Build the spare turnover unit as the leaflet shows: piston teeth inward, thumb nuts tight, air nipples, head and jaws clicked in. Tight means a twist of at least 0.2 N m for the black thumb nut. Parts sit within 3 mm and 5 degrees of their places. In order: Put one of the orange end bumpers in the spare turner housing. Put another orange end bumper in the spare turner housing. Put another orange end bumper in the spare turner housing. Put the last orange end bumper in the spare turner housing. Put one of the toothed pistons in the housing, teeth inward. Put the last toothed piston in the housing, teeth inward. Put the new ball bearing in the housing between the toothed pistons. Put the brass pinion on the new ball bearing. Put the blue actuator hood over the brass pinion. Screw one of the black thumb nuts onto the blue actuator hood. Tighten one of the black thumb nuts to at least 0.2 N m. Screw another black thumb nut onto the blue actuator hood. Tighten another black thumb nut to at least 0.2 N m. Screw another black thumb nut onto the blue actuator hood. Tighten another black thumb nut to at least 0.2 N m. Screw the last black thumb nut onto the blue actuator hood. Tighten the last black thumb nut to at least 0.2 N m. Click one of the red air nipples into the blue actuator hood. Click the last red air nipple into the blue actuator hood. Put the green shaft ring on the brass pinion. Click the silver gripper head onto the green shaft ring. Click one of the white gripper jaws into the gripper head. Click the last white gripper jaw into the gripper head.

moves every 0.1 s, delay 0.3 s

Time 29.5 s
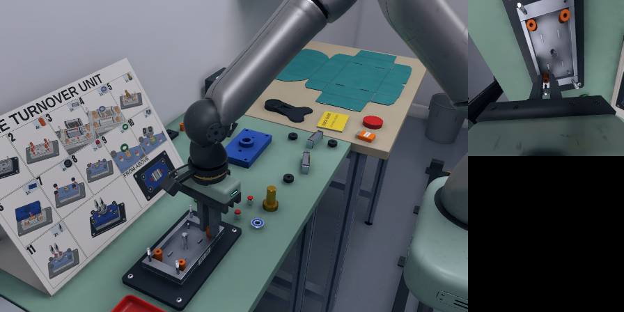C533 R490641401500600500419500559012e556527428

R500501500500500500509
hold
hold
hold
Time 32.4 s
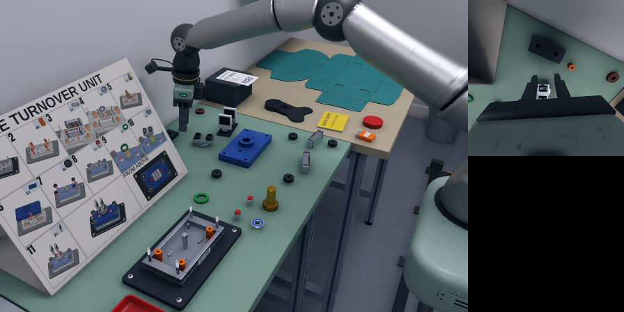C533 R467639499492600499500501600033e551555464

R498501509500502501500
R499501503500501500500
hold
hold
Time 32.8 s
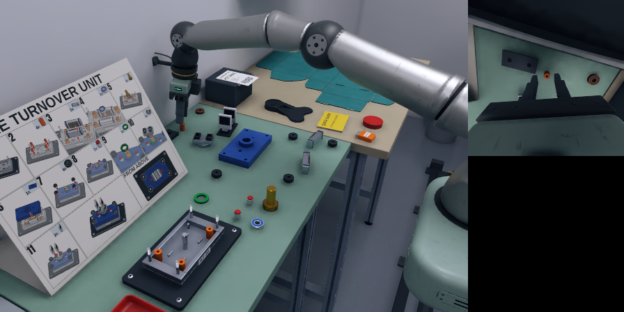C533 R464641514490599501514500599033e547571467

hold
hold
hold
R500505500
R499510499
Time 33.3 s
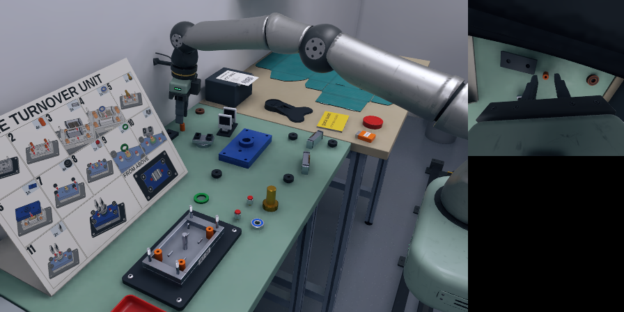C533 R463641515490599501514500599033e547573467

R499512499
R500510500
R501506500
hold
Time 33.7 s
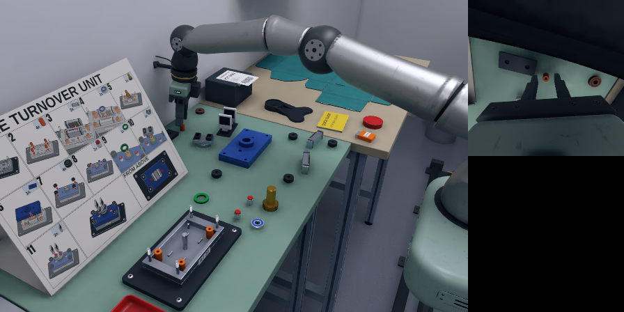C533 R463644514490599501514500599033e546574468

hold
R500500500500500500467
hold
hold
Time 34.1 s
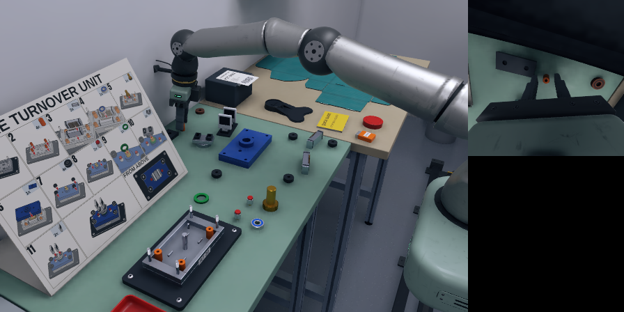C533 R463646514490599501514500599033e546575468

hold
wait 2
R500492499500499500500
R502484495500498500500
R508479482500494500500
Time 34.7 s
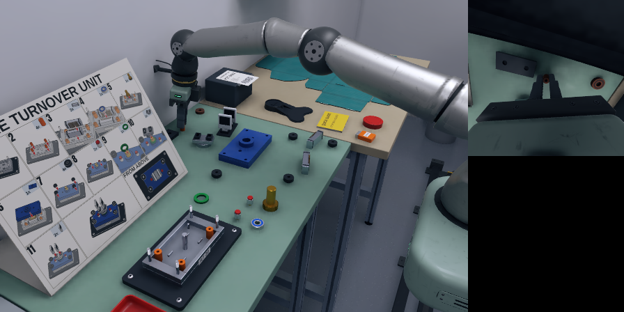C533 R463646514490599501514500599012e546575468

R514478468500489500500
R519480457500486500500
R520486452500484500500
R520491449499483500500
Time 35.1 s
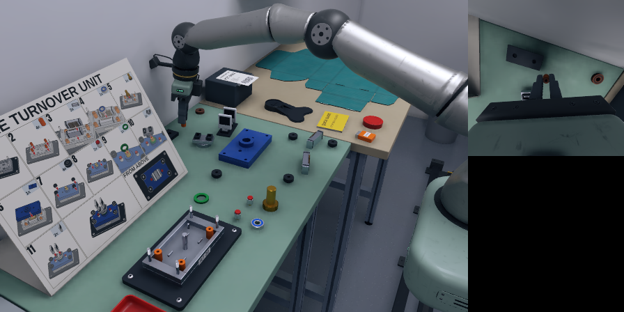C533 R466639509490599501508500600012e549566467

R518492448499483499500
R516491448499483499500
R513491447500482499500
R511491447500482500500e512480487
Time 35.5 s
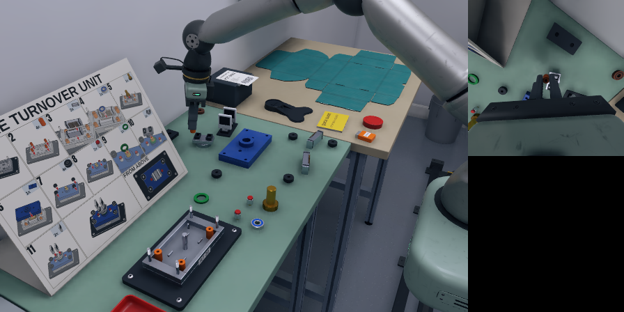C533 R473634491489599499486499599012e558542461

R508491447499483500500e509483487
R506491447499483499500e505486485
R503491446500483499500
R501492446500483500500
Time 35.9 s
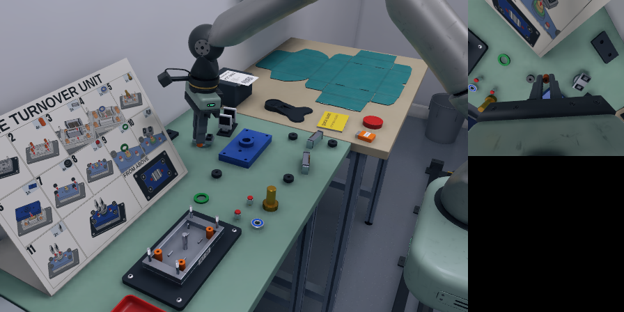C533 R480630465490599496457499590012e564530455

R499491446499482500500
R497492447499483500500
R495492447500483500500
R494496447500483500500
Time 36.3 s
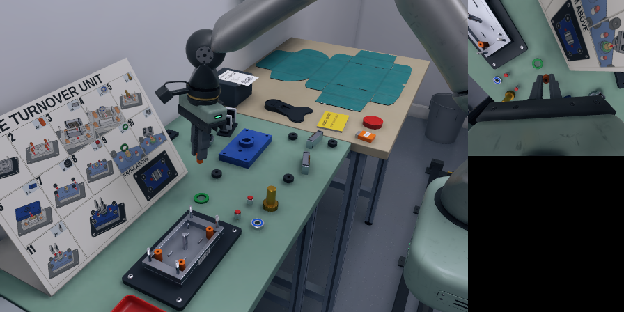C533 R482626441492599493435500576012e566524447

R493504448500484500500
R494518459500487500500
R496529472500491500500
R498527486
